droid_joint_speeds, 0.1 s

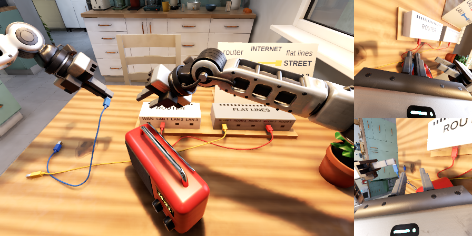R joints 81 18 -80 91 -102 45 -114, 501 126 959, 28 74 -61, 25 -67 -70, 34. L joints 84 62 -78 87 113 -68 23, 527 254 953, 25 -57 -79, -5 -82 57, 7. Torso joints 342. Base. Camera 124 7 1224, 76 7 -65, 9 -100 0

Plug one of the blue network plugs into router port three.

[0.00, -0.43, -0.01, -0.23, -0.32, -0.16, 0.31, 0.69, 0.00, -0.01, 0.04, 0.00, 0.06, 0.02, -0.06, 1.00, 0.000, 0.000, 0.000, 0.00]
